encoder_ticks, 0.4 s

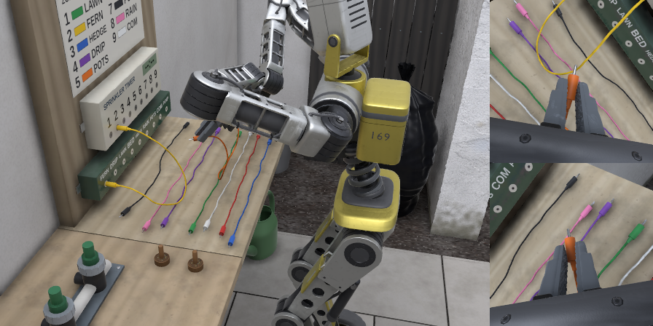R joints 122 29 -128 140 -126 85 -25, 403 -164 132, 69 -24 -68, -54 -80 -26, 11. L joints 119 28 -104 132 -105 93 -36, 395 105 196, 59 19 -78, 58 -77 25, 11. Torso joints 412. Base. Camera -68 1314 909, 23 -82 -53, -96 -27 0
3435,2374,587,3641,612,3016,1766,11,3397,2364,869,3545,857,3102,1637,11,412,0,0,2048

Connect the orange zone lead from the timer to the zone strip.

3376,2508,592,3604,425,2849,1564,0,3378,2375,903,3460,794,2958,1433,0,412,0,0,2048
